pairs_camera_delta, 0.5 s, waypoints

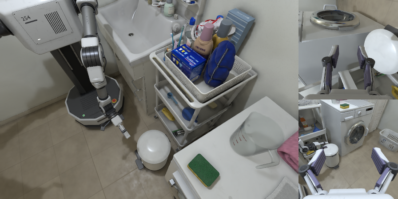R -588 141 517, 97 24 9, -14 78 -61, 96. L -134 220 910, 59 81 -3, -24 21 95, 41. Camera 1473, -4 -54 -84

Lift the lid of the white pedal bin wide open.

R: position x=+6 y=+71 z=+109 rotation rx=-0.1 ry=+0.0 rz=+0.0 | L: position x=+6 y=+70 z=+109
